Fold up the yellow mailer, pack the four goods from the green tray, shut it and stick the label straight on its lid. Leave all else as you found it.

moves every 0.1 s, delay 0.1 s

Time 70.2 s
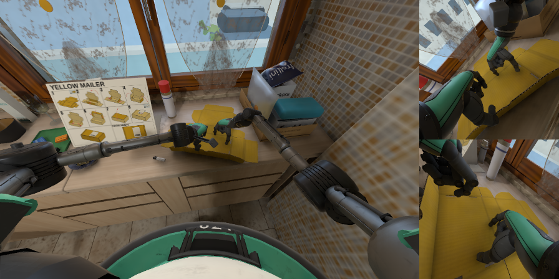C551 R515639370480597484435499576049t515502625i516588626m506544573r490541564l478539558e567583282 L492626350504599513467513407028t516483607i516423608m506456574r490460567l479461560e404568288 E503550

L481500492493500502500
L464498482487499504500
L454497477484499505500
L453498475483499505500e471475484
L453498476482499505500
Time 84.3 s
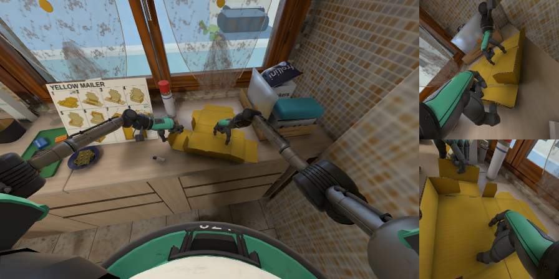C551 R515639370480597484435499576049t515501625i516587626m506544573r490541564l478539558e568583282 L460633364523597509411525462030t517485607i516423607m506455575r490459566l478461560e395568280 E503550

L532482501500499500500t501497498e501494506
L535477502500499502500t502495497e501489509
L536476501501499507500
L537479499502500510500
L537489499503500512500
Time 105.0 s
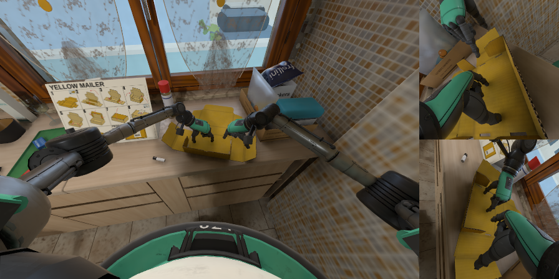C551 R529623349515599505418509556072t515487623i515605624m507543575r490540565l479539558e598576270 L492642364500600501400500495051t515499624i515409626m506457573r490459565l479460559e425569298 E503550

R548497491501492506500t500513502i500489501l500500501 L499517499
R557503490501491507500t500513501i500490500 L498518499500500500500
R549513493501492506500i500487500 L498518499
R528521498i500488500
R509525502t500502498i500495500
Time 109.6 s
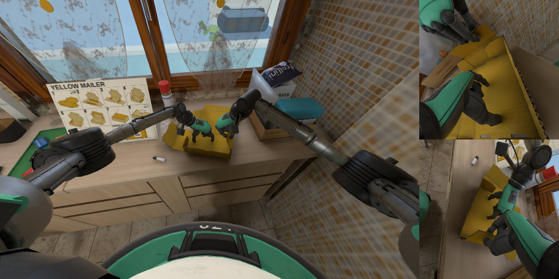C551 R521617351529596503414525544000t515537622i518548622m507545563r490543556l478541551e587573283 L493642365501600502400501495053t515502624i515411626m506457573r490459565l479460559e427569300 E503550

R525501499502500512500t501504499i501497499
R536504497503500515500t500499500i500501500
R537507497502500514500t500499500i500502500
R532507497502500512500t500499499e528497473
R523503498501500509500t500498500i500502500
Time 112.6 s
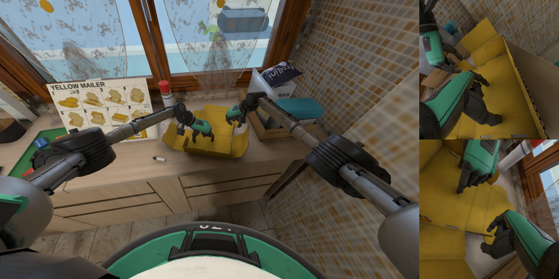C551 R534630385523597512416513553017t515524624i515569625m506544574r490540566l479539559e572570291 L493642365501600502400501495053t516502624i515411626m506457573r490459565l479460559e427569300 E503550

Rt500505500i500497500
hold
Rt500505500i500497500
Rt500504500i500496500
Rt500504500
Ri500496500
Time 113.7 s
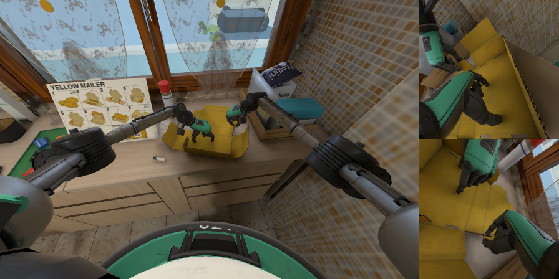C551 R534630385523597512416513553000t515536624i516558625m506544574r490540566l479539559e572570291 L493642365501600502400501495053t516502624i515411626m506457573r490459565l479460559e427569300 E503550

Rt500504500i500496500
Rt500504500i500495500
Rt500501500i500499500
Rt502516493i503484493m500500498r500500498l500500499
Rt504531484i506470483m500500497r500500497l500500497
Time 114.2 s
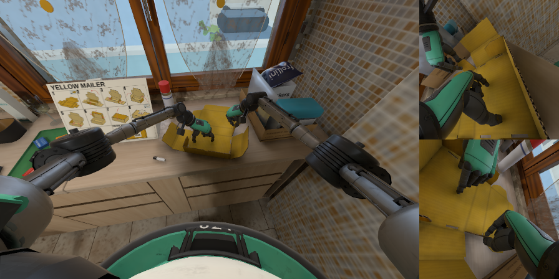C551 R534630385522597512416513553000t515540624i516555626m506544574r490540566l479539559e572570291 L493642365501600502400501495053t516502624i515411626m506457573r490459565l479460559e427569300 E503550

Rt506539476i509462474l501500497
Ri508463475m500500497r500500497
R501500501500500500500t507537478m500500497r500500497l501501498
R500497498501500499500m500500497l501500498
R499494493502500498500m500500497r500500497l500500498
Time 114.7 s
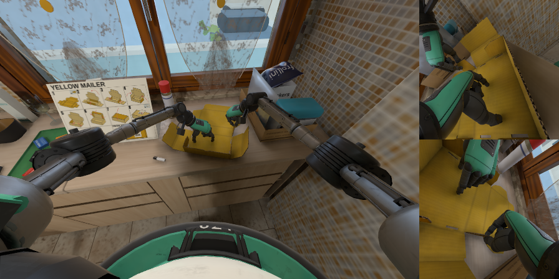C551 R533630384522597513416512553000t514542623i517554625m506544569r490540561l479540555e574571290 L493642365501600501400501495053t516502624i515411626m506457573r490459565l479460559e427569300 E503550

R497492489503499497500m500500497l500500498
R496492485503499497500e522503489
R495493481503499497500m500500497r500501497l500501498
R494495479503499498500
R493498477504499498500
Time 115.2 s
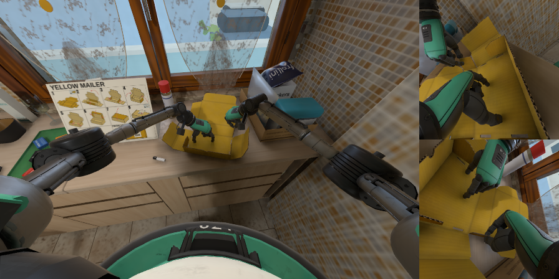C551 R532626375527594520416513553000t514542623i517553625m506544565r490541558l479540552e584573284 L493642365501600501400501495053t516502624i517411626m506457573r490459565l479460559e427569299 E503550

R492502476504499497500i508464476m500501498r500501499l500501499
R492506476503499497500
R492510477503499497500
R492514478503499497500t510537477m500500499r499501499l500501499
R494514483502499497500
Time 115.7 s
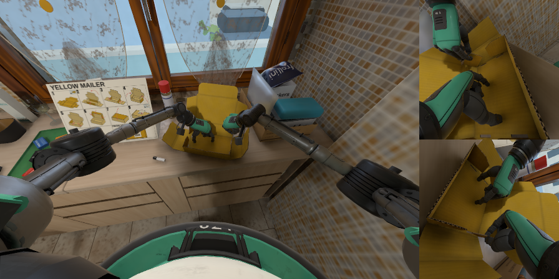C551 R529628365531591529416512553000t512542623i517553625m506545563r490542557l478541551e590577277 L493642365501600501400501495053t516502624i517411626m506457573r490459565l479460559e427569300 E503550

hold
R498506498
hold
Rt511537478r500501500
hold
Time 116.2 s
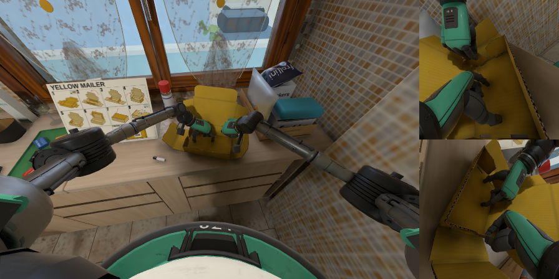C551 R528630363532590530416512553000t512542623i517553625m506545563r490542556l478542551e590578276 L493642365501600501400501495053t516502624i517411626m506457573r490459565l479460559e427569300 E503550

R499507499500500499500
R499510497503500499500
R499512495504500499500t512537477i508465477
R499513495504499498500
R499513496504499498500
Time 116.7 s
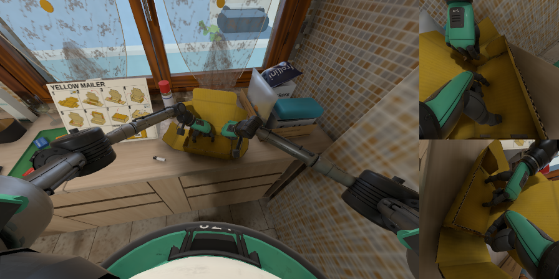C551 R528632361533587536416510554000t513542623i517553624m506545563r490543556l478542551e592580273 L493642365501600502400501495052t515501624i516411626m506457573r490459565l479460559e427569300 E503550

R499513496504500498500
R500510498
hold
hold
hold
L495504497t500497501i499498500
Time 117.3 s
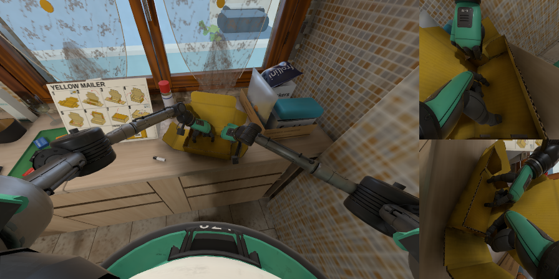C551 R528633360534584541416508554000t512542623i517553624m506545563r490543556l478542551e592581271 L493642365501600501400501495052t515501624i516411626m506457573r490459565l479460559e427569300 E503550

L494490495t500498501i499497500
Rt513538477 L497483496t501501500i500497500m500500501r500501501l500501501
L500480499t501502500i500497500
Rt513538476i508467478 L500484498t500502500
L501486499e493491502
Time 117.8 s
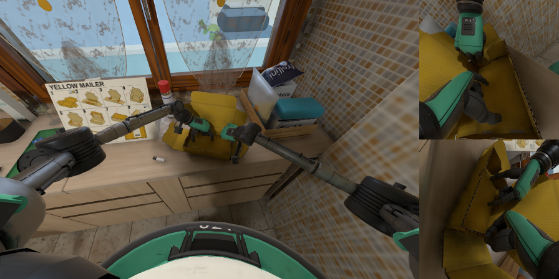C551 R528633359534585541416508554000t513541623i517552624m506545563r490543556l478542551e593581270 L492636362501600501400501495054t515500624i515406626m506457574r490460566l479461559e421567298 E503550

L500486500
L500486500500499500500
L500487499500495499500
L500487500501489499500
L500487499501485499500
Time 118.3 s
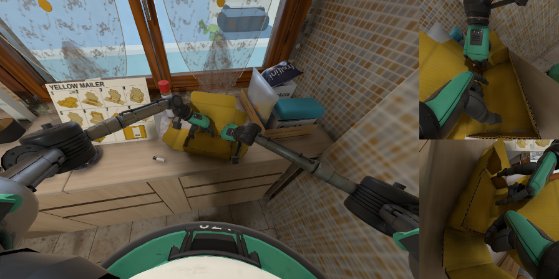C551 R528633359534585541416508554000t513541623i517552624m506545563r490543556l478542551e592581270 L492629361502600502401502490055t515501625i515405626m506457574r490460566l479461559e415564297 E503550

L499487499501482498500
L498487499501481498500
Rt514538476i508467479 L497488499502481498500
L494489498502482497500
L491492497501482497500
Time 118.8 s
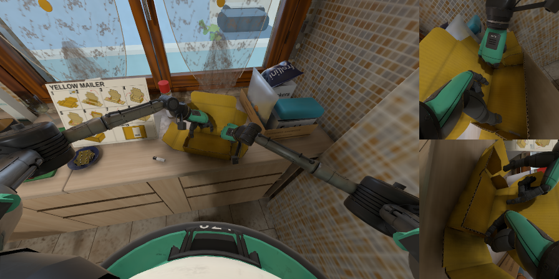C551 R528633359534585541416508554000t513541623i517552624m506545563r490543556l478542551e592581270 L491622361503600506409505460055t515501625i515405626m506457574r490460566l479461559e406560293 E503550

L489495497501481498500
L488498497501481498500
L487499497501481498500
L487500498501481498500
L487501497502481498500e489502488
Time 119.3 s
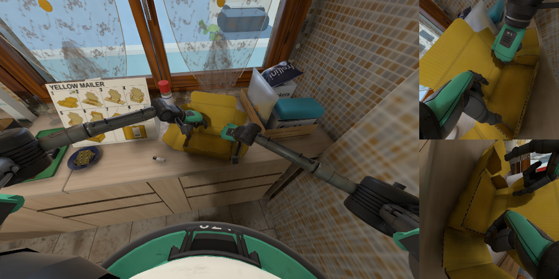C551 R528633359534585541416508554000t513541623i517552624m506545563r490543556l478542551e592581270 L485620359505599509427510433055t515501625i515405626m506457574r490460566l479461559e398561287 E503550

Rt515539475 L486501498502481498500t500503500i500497500
L487500498502482497500t500509499i500491499
L487501498501482498500t500510498i500490498
L487501497501481498500
L487501498501481498500
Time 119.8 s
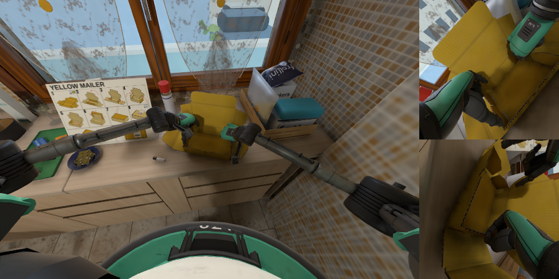C551 R528633360534585541416508554000t514541623i517552624m506545563r490543556l478542551e592581270 L478620357505599514452515413068t515510623i515396624m506457574r490460566l479461559e394563281 E503550

L487500498502481498500
L488500498502483498500
L492500499501489499500
L497501500500495500500
L500500501500499500500
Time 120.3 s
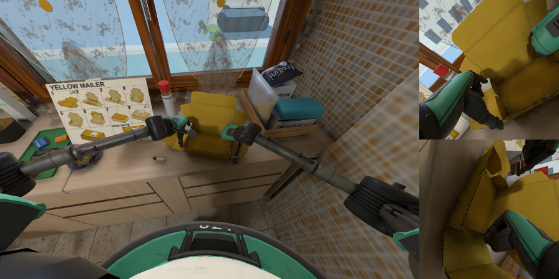C551 R528633360534585541416508554000t514541623i517552624m506545563r490543556l478542551e592581270 L473620356505598518477518404069t515512623i515398625m506457574r490460566l479461559e393566278 E503550

hold
hold
Li500496499
Lt501505499i501491497m500498508r500500503
Lt500512495i503483492m498482529r499496521l500501510
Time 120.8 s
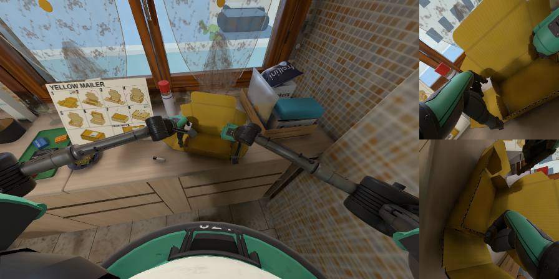C551 R528633360534585541416508554000t514541623i517552624m506545563r490543556l478542551e592581270 L473620356505598518478518404070t515512623i515396624m506457574r490460566l479461559e393566278 E503550

Lt500519489i505479487m497446540r496467545l498489534
Rt516539475i508468480 Lt499518487i505482487m498424527r495428542l494451544
Lt501513489i503489490m500429505r497419519l490415515
Li501494494r501443497l490427493
Lt500503497l497462481
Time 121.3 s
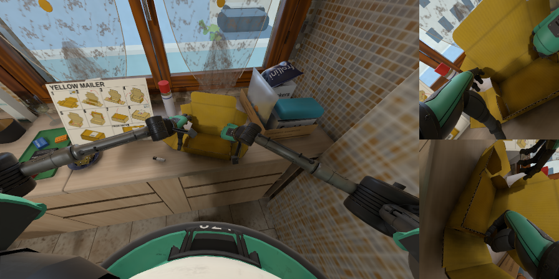C551 R528633360534585541416508554000t514541623i517552624m506545563r490543556l478542551e592581270 L473620356505598518478518404096t515535609i521372609m504378612r485387613l471398602e393566278 E503550

Lt497501499r501488494l501491491
L501501502t499497503i500505504m500504504r500500502l503505505
L503503504501500500500t500490507i500511509m500511509r500508507
L504505506t501488508i500513510m500512510r500512509l501505505
L505506507502501500500t501488508i500512509m500513509r500511508l501505504
